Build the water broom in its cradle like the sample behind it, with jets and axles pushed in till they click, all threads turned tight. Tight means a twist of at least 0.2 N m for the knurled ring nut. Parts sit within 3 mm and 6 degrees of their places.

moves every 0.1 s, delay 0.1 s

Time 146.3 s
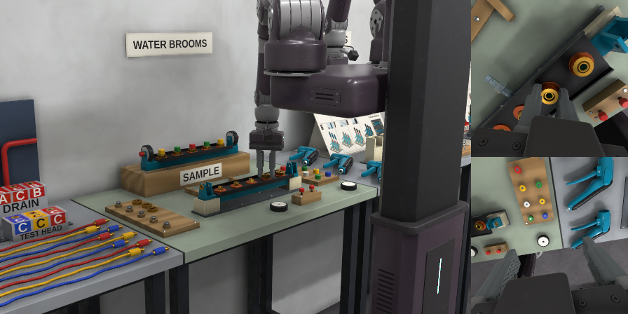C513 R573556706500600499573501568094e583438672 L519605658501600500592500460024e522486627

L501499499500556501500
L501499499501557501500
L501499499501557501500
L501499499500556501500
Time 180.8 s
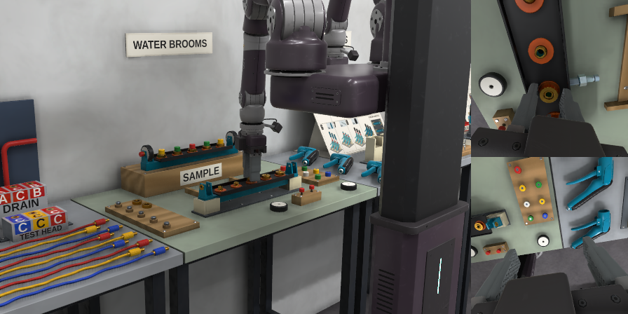C513 R573556706500600499573501568094e583438672 L508604648500600500444500583034e513482624

L500500499501443500500
L500499499501443500500
L500499498501447499500
L500499499500467499500
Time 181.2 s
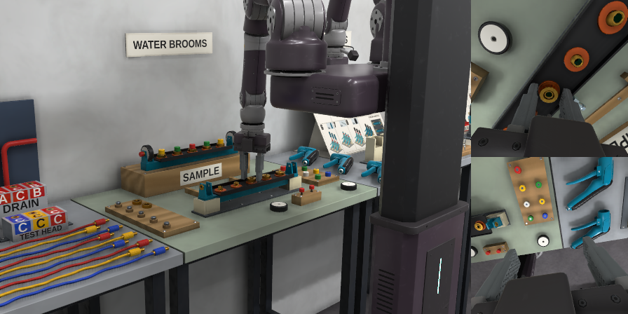C513 R573556706500600499573501568094e583438672 L508604648500600500401500517034e513482624

L500499499500487500500
hold
L500499498500500500482
hold
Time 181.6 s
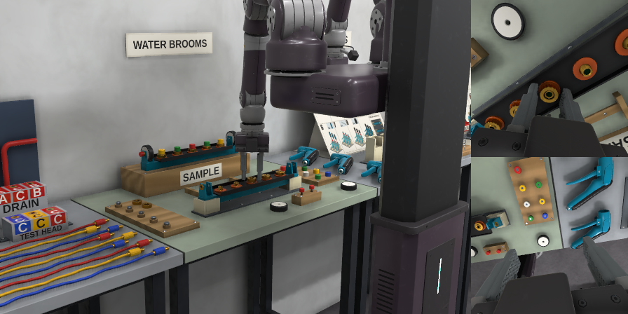C513 R573556706500600499573501568094e583438672 L508604648500600500400500505025e513482624

hold
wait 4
L500499499500523500500
L500499499500546501500
L500499499500556501500
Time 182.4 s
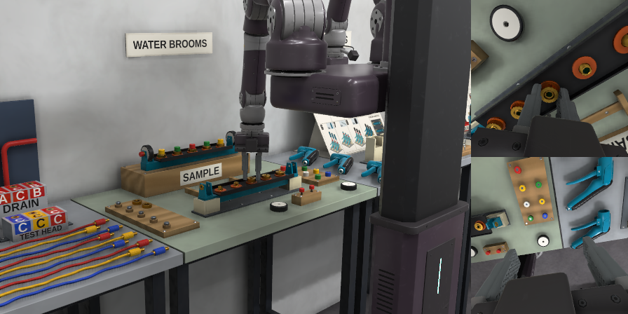C513 R573556706500600499573501568094e583438672 L508604648500600500404500526025e513482624

L500499499500556501500
L500499499500556501500
L499499499500557501500
L499499499500557500500
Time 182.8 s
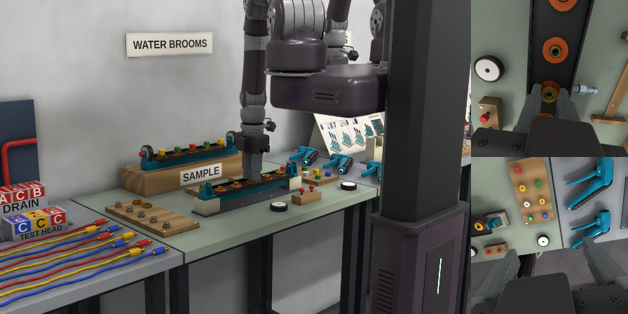C513 R573556706500600499573501568094e583438672 L508604648500600500453500588025e513482624

L499499499500557500500
L499499499501556501500
L499499499501556501500
L499499499500556501500
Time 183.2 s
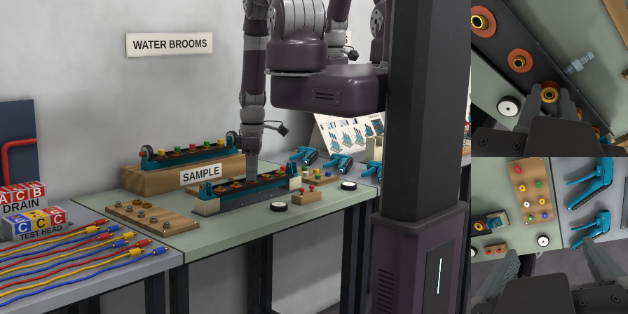C513 R573556706500600499573501568094e582438672 L508604648500600500533500595025e513482624

L500499499500556501500
L500499499500557501500
L500499499500557501500
Re501500501 L500499499500557501500e501502497
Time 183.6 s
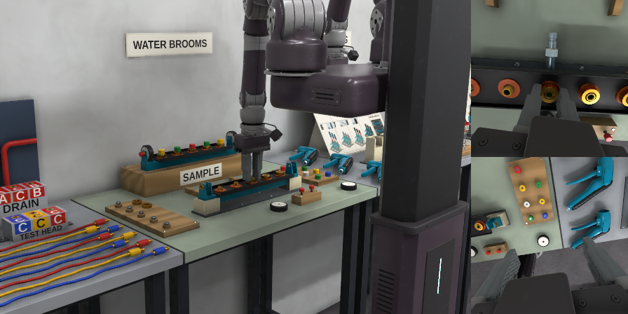C513 R573556706500600499573501568094e582438672 L508605648500600500591500541025e513482624

L500499499500556501500
L500499499500556501500
L500499499500557501500
L500499499500557501500
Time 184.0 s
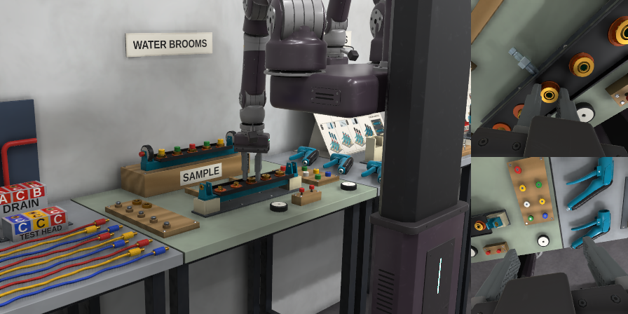C513 R573556706500600499573501568094e583438672 L508605648500600500592500462025e513483624

L500499499500557501500
L500499499500556501500
L500499499500556501500
L500499499500557501500
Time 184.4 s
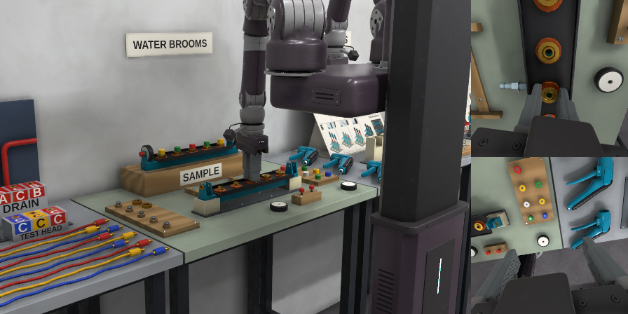C513 R573556706500600499573501568094e583438672 L508605648500600500535500406024e513483624

L500499499500556501500
L500499499500556501500
L500499499500556501500
L500499499500557500500
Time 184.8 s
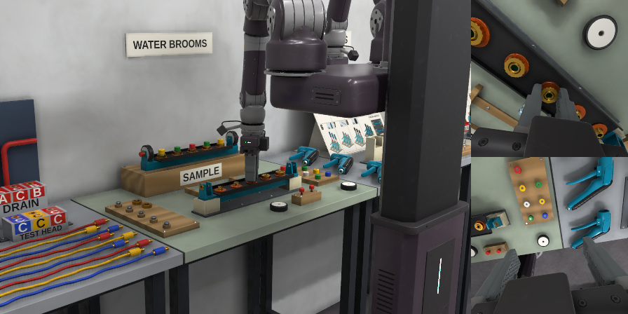C513 R573556706500600499573501568094e583438672 L508605648500600500456500410024e514483624

L500499499500553500500
L500499499500534500500
L500499499501510500510
L500499499501480500500
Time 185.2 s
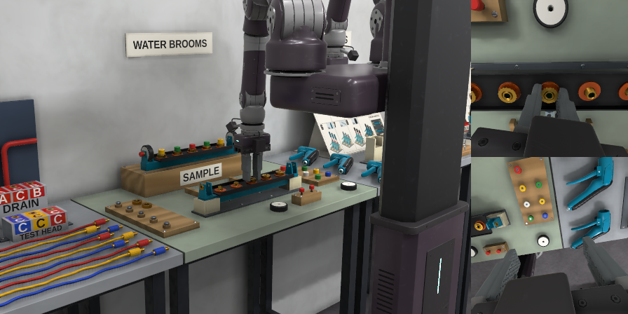C513 R573556706500600499573501568094e583438672 L508605648500600500413500451026e513483624

L500499499500457500500
L500500499500446500500
L499500499500444499500
L500499498501443499500
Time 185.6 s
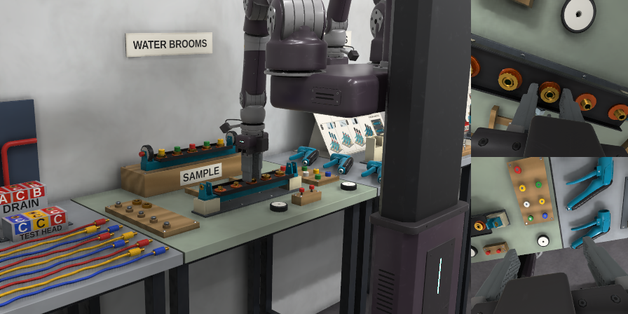C513 R573556706500600499573501568094e583438672 L508605648500600500455500410034e513483624

L500499499500443499500
L500499499500444499500
L500499499500444500500
L500499499500444500500
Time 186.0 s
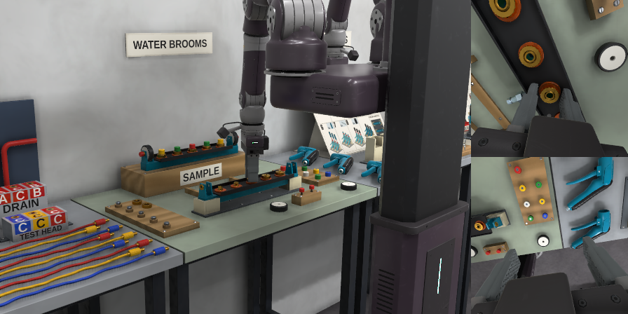C513 R573556706500600499573501568094e583438672 L508605648500600500535500406034e513483624

L500499498500444499500
L500499498501444499500
L500499499501444500500
L500499499500444500500
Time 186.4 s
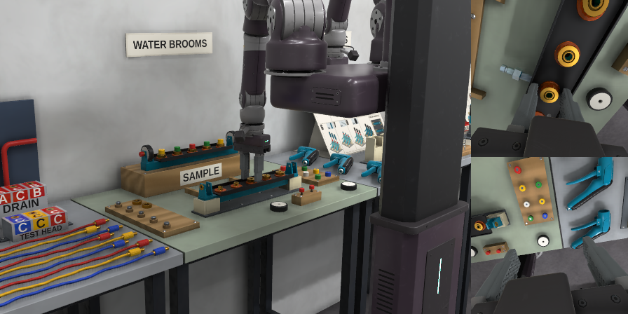C513 R573556706500600499573501568094e582438672 L508605648500600501592500461034e513482624

L500499499500443499500
L500500499501444499500
L500500498501444499500
L500499498500444499500
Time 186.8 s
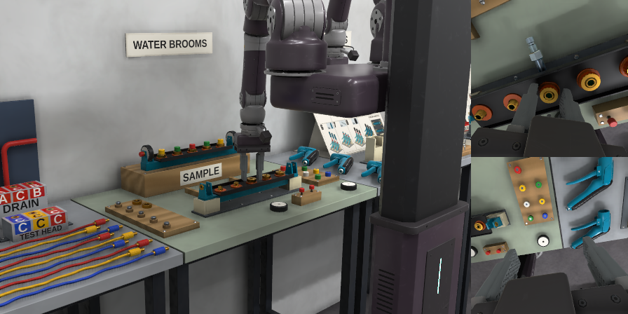C513 R573556706500600499573501568094e583438672 L508605648500600500592500540034e513483624

L500499499500444499500
L500499499500444499500
L500499499501444500500
L500499499501444500500
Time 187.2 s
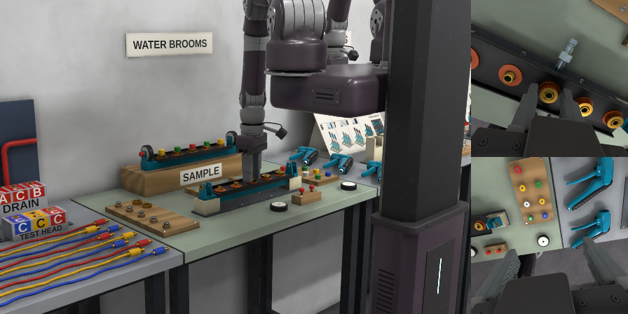C513 R573556706500600499573501568094e583438672 L508605648500600500534500594034e513483624

L500499498501448499500
L500499498500466499500
L500499499500487500500
hold
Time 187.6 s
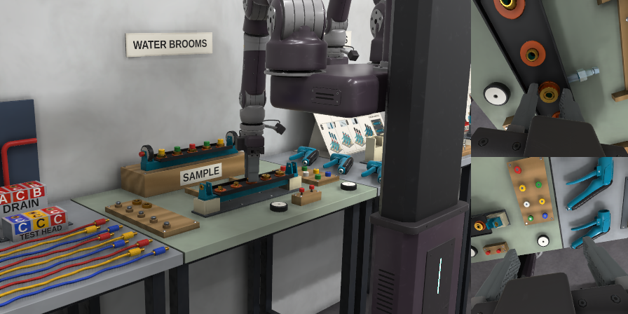C513 R573556706500600499573501568094e582438672 L508605648500600500474500597034e513483624

L500500499500500500482
hold
hold
L500499499
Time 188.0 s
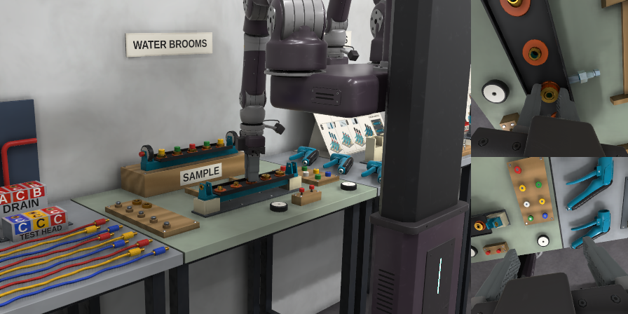C513 R573556706500600499573501568094e582438672 L508605648500600500474500596025e513483624

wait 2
L500499499500521500500
L500499499500541500500
L500499499500550501500
L500499499500551501500
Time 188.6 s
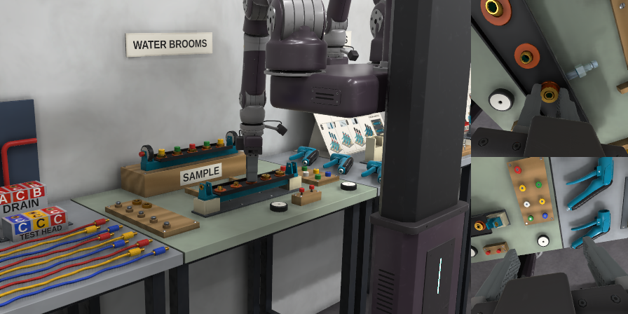C513 R573556706500600499573501568094e583438672 L508605648500600500511500599025e513483624

L500499499500551501500
L500499499500550500500
L500499499500550501500
L500499499500551501500
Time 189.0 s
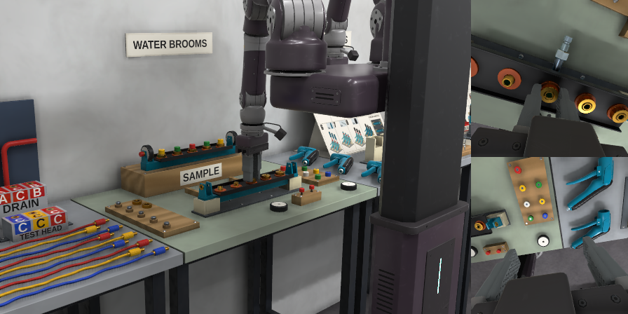C513 R573556706500600499573501568094e583438672 L508605648500600500575500566025e513483624

L500499499500551501500
L500499499499551501500
L500499499500551501500
L500499499500548501500
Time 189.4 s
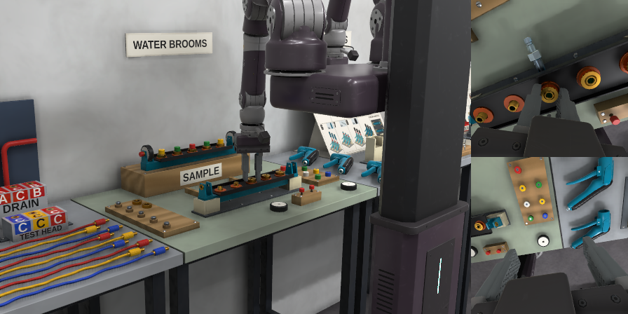C513 R573556706500600499573501568094e583438672 L508605648500600500600500499025e513483624

L500499499500536501500
L500499499500522501500
L500499499501515500500
L500499499501514500500
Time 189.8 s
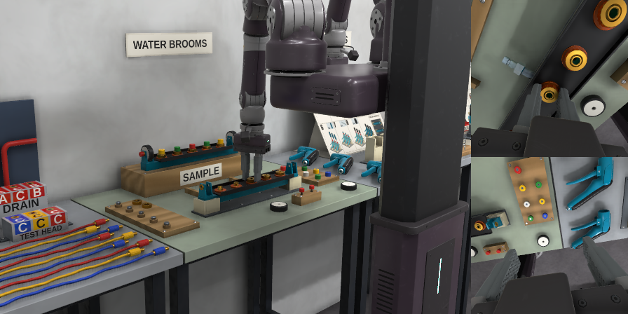C513 R573556706500600499573501568094e583438672 L508605648500600500589500454025e513483624

L500499499500514501500
L500499499500514501500
Re499500500 L500499499501513500500e501501496
L500499499501513500500
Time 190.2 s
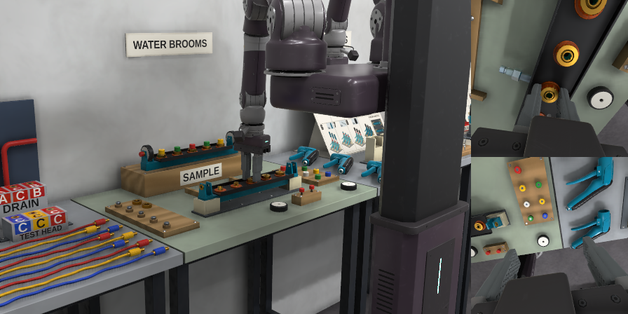C513 R573556706500600499573501568094e583438672 L508605648500600500578500437025e513483624

L500499499500514500500
L500499499500514501500
L500499499501513501500
L500499499501514500500
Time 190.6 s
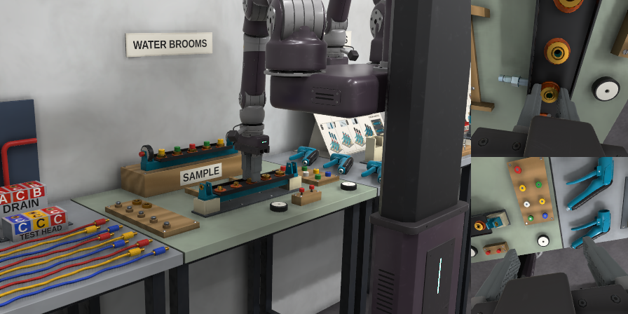C513 R573556706500600499573501568094e583438672 L508605648499600500564500423025e513483624

L500499499500514500500
L500499499500514500500
L500499499501513500500
L500499499501514500500
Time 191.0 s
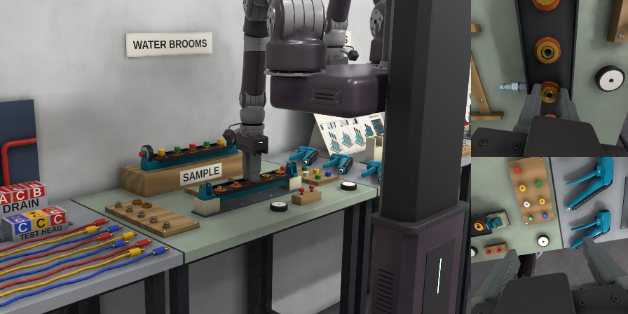C513 R573556706500600499573501568094e583438672 L508605648500600500547500412025e513483624

L500499499500514501500
L500499499500514501500
L500499499501514500500
L500499499501514500500
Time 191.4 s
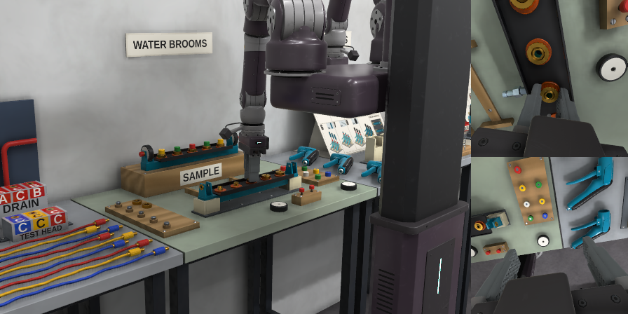C513 R573556706500600499573501568094e583438672 L508605648499600500529500404025e513483624

L500499499500496500500
hold
hold
hold
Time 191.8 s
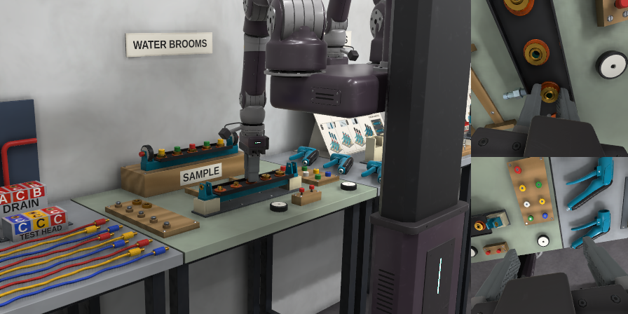C513 R573556706500600499573501568094e582438672 L508605648500600500530500405025e513483624

hold
L500499499500507500500
L500499499500512500500
L500499499500510500500
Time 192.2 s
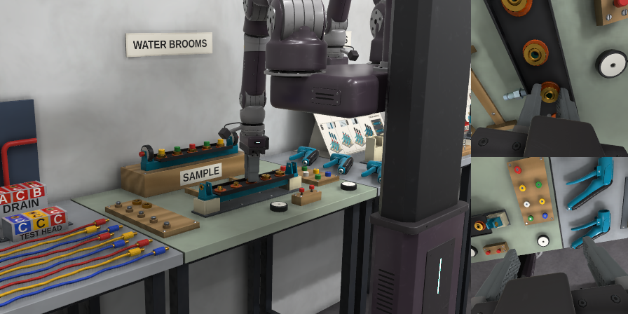C513 R573556706500600499573501568094e582438672 L508605648500600499523499403026e513483624

L500499499501505501500
hold
hold
hold
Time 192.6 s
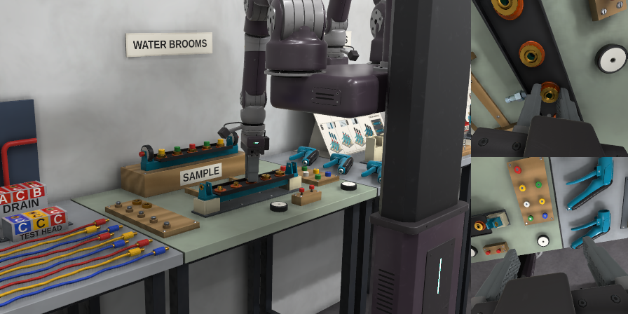C513 R573556706500600499573501568094e582438672 L508605648499600500519500402025e514483624

L500499499500501500510
L500499499500501500508
hold
hold
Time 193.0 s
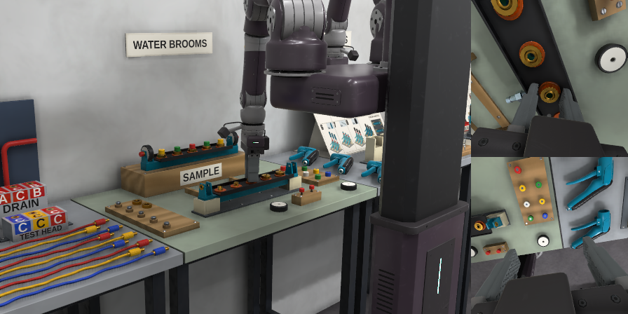C513 R573556706500600499573501568094e583438672 L508605648499600499518500402033e514483624

L499495498
L499487498
L492482495501493500504
L478484491501481500500
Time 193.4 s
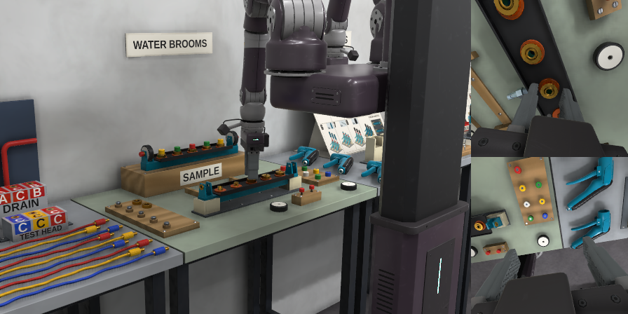C513 R573556706500600499573501568094e582438672 L507601648499600500522500402037e513479623

L464490485500469499500
L455498481500461499500
L450502479500457500500
L449504479500455500500
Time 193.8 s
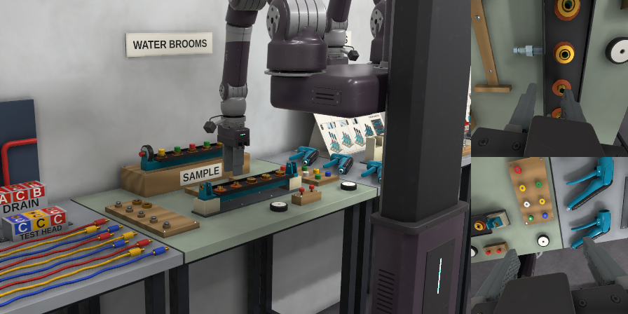C513 R573556706500600499573501568094e582438672 L489599641500600500568500426037e500477618

L450504479500456500500
L450504479500456501500
L449503478500456501500
L449504478500455501500
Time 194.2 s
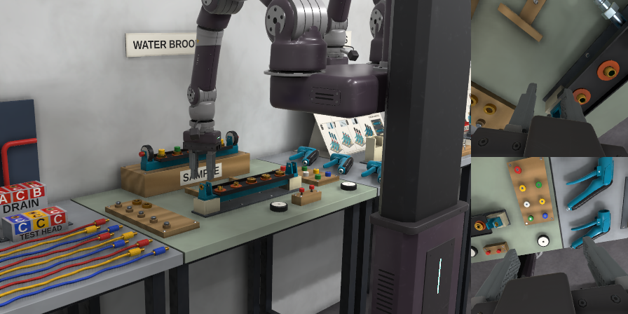C513 R573556706500600499573501568094e583438672 L468601633500600500598500481037e485480610

L449504479500456501500
L449504479500456500500
L451504480500457500500
L454505481500458501500
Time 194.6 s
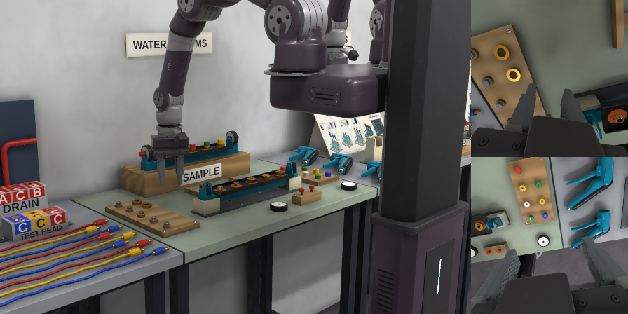C513 R573555706500600499573501568094e583438672 L447603624501600500590499543037e473485602

L464508485500468501500
L479512491500483501500
L492512496500494501500
hold
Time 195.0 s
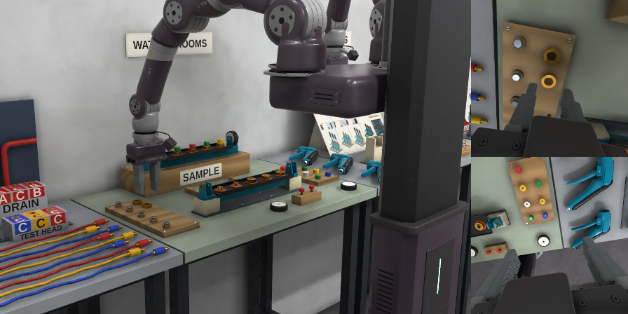C513 R573555706500600499573501568094e583438672 L437607620500600500573500568037e468492598

hold
hold
hold
hold
L500505500
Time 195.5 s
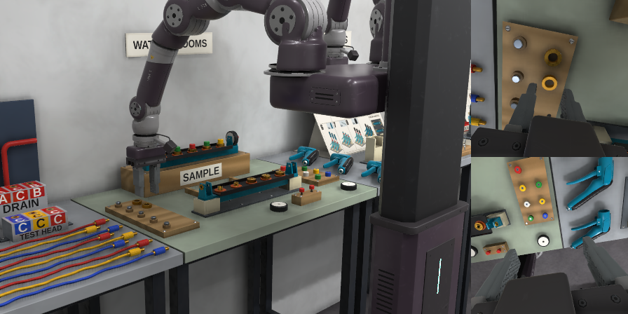C513 R573555706500600499573501568094e583438672 L437607620500600500573500568037e468492598

L499511500
L499514500
L500514500
L501513499
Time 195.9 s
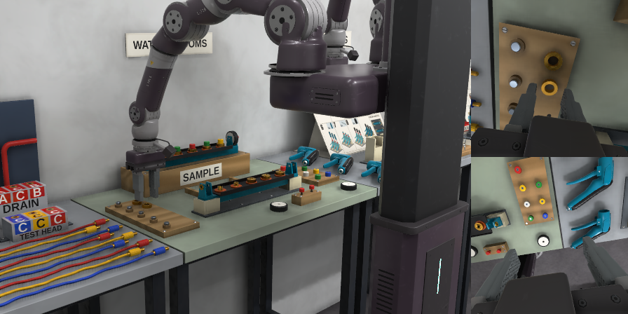C513 R573555706500600499573501568094e583438672 L437612621500600500573500568037e468498599

L501511499
hold
hold
L500499499
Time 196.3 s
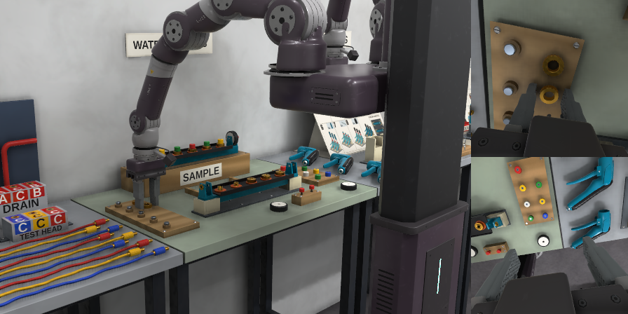C513 R573555706500600499573501568094e583438672 L437616621500600500573500568037e468500599

L500499499500499500462
hold
hold
hold
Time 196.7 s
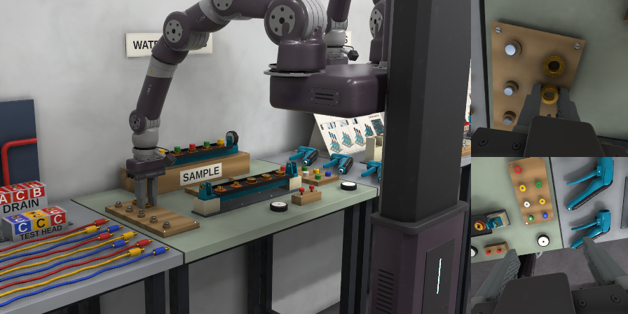C513 R573555706500600499573501568094e583438672 L437616621500600500572500569026e467501599

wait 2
L501491499
L502483500
L510475502500494500500
L520471505500485500500
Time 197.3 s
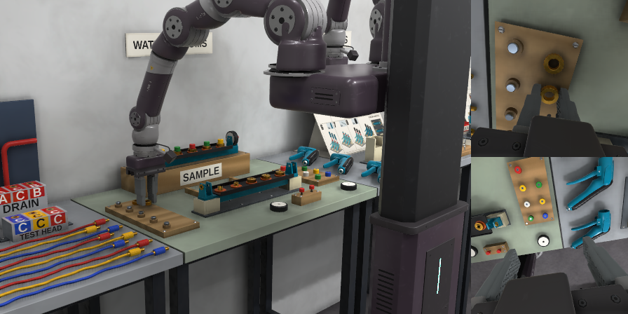C513 R573555706500600499573501568094e583438672 L437612621500600500572500570026e468494599

L533475509500475500500
L544481512501468499500
L549486513501465499500
L550486513501464499500
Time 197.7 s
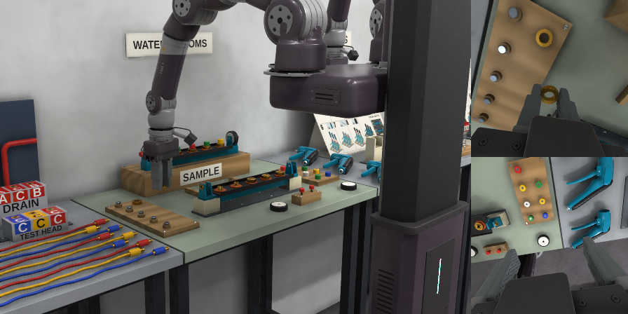C513 R573555706500600499573501568094e583438672 L452602625499600500541500591026e477482604

L550487513501463498500
L549487513501463498500
L549487513500463499500
L549487513500463499500
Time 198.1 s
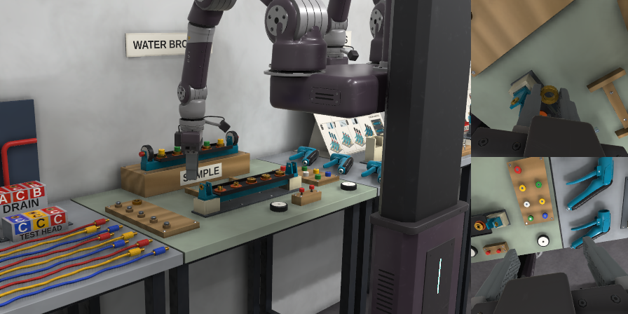C513 R573556706500600499573501568094e583438672 L472597631499600500489500599026e490474611

L550488512501463499500
L548491512501463499500
L539503510501471498500
L527515507501480498500
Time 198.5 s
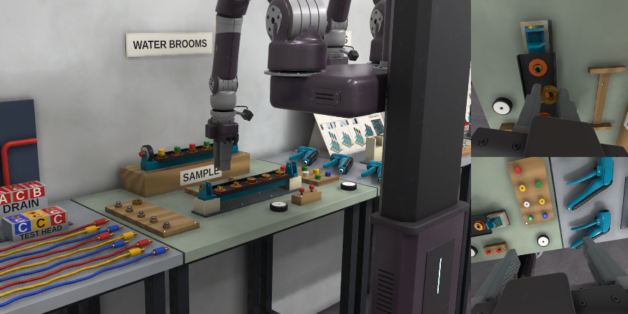C513 R573556706500600499573501568094e582438672 L492593636499600500441499581026e503471615

L515520503500490499500
L506518500500496500500
L501510499
L500503499501500500500
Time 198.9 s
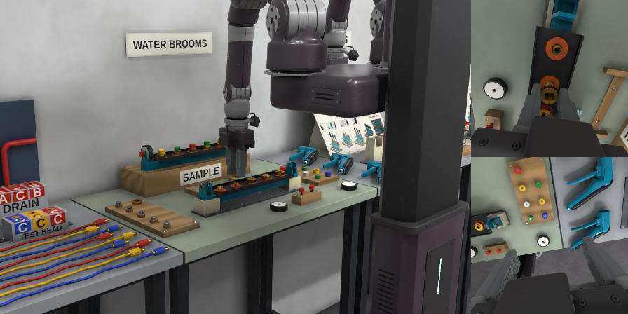C513 R573556706500600499573501568094e582438672 L497601638500600499431500573026e505477618

hold
hold
hold
L500501499
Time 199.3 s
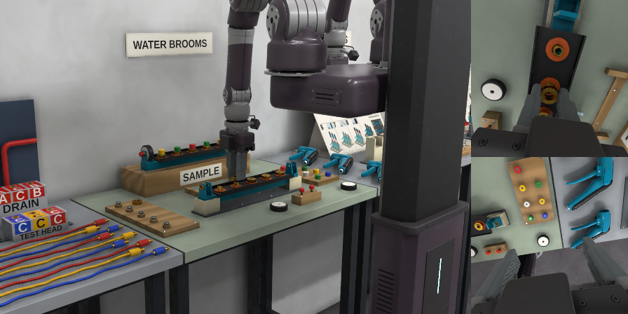C513 R573556706500600499573501568094e583438672 L497601638500600500431500573026e504478618

L500503499
L500504499
L500504499
L500504499
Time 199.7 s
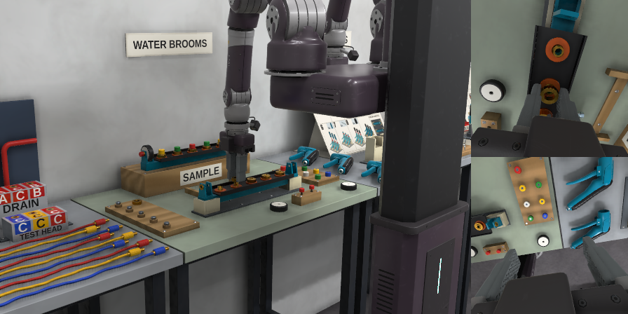C513 R573556706500600499573501568094e583438672 L497603638500600500431500573026e504479619

L500504499
L500504499
L500504498
hold
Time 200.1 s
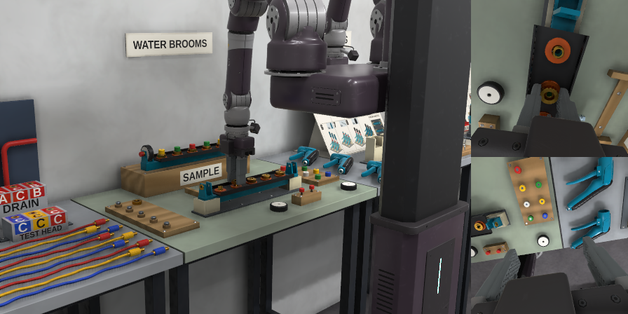C513 R573556706500600499573501568094e583438672 L497604638500600500431500573026e504481619

hold
L500499499
hold
hold
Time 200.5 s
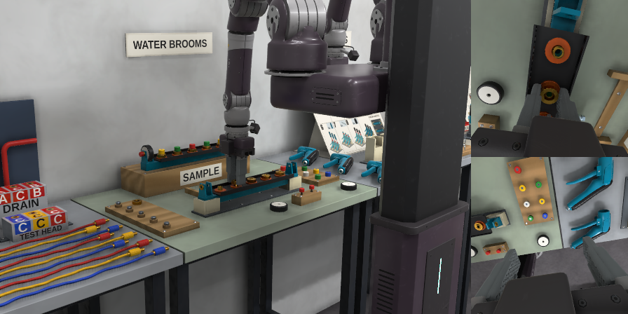C513 R573556706500600499573501568094e582438672 L497604638500600500431500573026e504481619

hold
hold
hold
L501499498500522500500
L501499498500545501500
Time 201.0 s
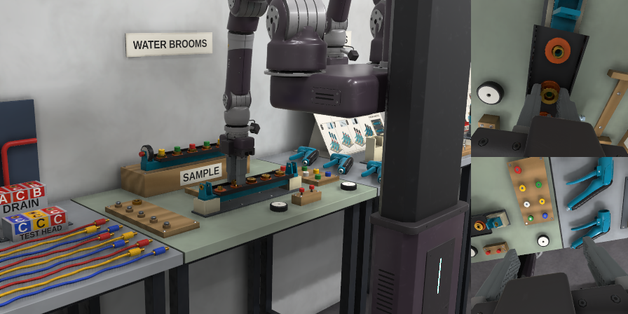C513 R573556706500600499573501568094e583438672 L497604638500600500433500574026e504481619

L501499498500555501500
L500499499500555500500
L500499499499555500500
L500499499500556501500
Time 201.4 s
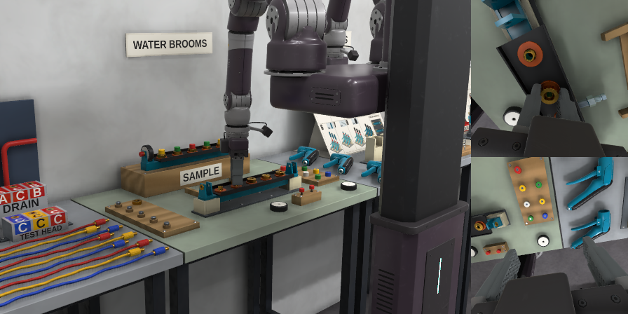C513 R573556706500600499573501568094e583438672 L497604638500600500505500600026e504481620

L500499499500556501500
L500499499500555501500
L500499499500555501500
Re500501501 L500499499499556501500e501501498
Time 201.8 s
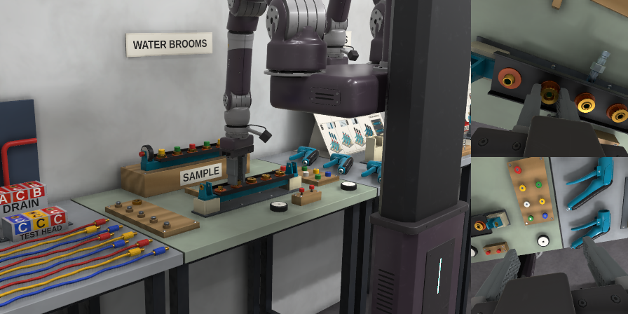C513 R573556706500600499573501568094e583438672 L497604638500600501575500566026e504480620

L500499499499556501500
L500499499499556501500
L500499499500556501500
L500499499500556501500
